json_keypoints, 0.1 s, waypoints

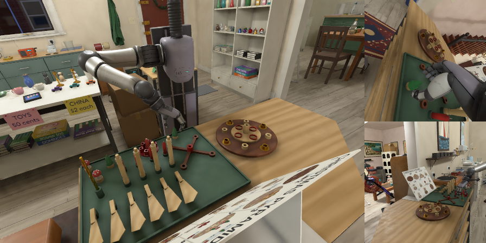R 405 -121 66, -1 0 -100, 39 92 0, 47, tips 13 9 105, 18 70 105, 3 69 105, -10 70 102. Base. Camera 1015 -211 485, -82 17 -54, 25 97 -7
{"arm": {"points": [405.6, -121.3, 185.7, 391.9, -152.2, 65.8, 417.7, -90.2, 65.7], "thumb": [12.8, 9.4, 104.6], "index": [17.7, 69.6, 105.5], "middle": [3.3, 68.8, 105.4], "ring": [-10.5, 69.5, 101.7]}, "base": [0.0, 0.0, 0.000]}

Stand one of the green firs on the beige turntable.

{"arm": {"points": [406.2, -121.5, 147.7, 395.4, -146.6, 27.7, 415.8, -96.1, 27.7], "thumb": [12.8, 15.5, 104.6], "index": [17.7, 61.7, 105.5], "middle": [3.3, 61.1, 105.4], "ring": [-10.5, 61.9, 101.8]}, "base": [0.1, 0.5, 0.000]}
